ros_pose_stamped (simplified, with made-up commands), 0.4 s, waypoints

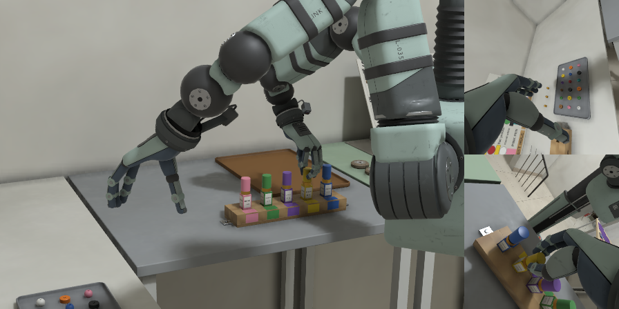R 404 -413 894, 0 -1 -100, -84 54 -1, 14, tips 12 26 105, 20 52 105, 5 53 106, -9 37 47. L 433 288 1053, 0 0 -100, -100 0 0, 81, tips 13 10 103, 18 -89 104, 3 -89 105, -11 -90 102. Base. Camera -79 1223 1444, 36 -89 -29, -92 -38 0
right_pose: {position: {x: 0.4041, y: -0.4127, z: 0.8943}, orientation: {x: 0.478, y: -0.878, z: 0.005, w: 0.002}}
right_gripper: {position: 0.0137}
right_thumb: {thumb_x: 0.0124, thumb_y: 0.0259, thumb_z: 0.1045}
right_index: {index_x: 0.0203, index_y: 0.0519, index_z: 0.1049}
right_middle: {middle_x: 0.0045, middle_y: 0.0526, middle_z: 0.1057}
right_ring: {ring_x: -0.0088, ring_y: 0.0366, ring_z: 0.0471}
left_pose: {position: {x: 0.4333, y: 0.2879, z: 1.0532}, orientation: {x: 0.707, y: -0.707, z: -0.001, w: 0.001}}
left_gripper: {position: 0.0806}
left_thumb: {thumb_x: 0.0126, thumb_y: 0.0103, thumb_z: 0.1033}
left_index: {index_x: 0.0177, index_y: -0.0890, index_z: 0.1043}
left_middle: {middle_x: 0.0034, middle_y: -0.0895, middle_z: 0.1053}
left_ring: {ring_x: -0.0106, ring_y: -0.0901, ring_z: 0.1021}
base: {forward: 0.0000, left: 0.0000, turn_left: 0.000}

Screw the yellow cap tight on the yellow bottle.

right_pose: {position: {x: 0.4039, y: -0.4127, z: 0.8945}, orientation: {x: 0.471, y: -0.882, z: 0.006, w: -0.001}}
right_gripper: {position: 0.0126}
right_thumb: {thumb_x: 0.0129, thumb_y: 0.0253, thumb_z: 0.1045}
right_index: {index_x: 0.0198, index_y: 0.0524, index_z: 0.1049}
right_ring: {ring_x: -0.0088, ring_y: 0.0366, ring_z: 0.0472}
left_pose: {position: {x: 0.4330, y: 0.2875, z: 1.0534}, orientation: {x: 0.707, y: -0.707, z: 0.000, w: 0.001}}
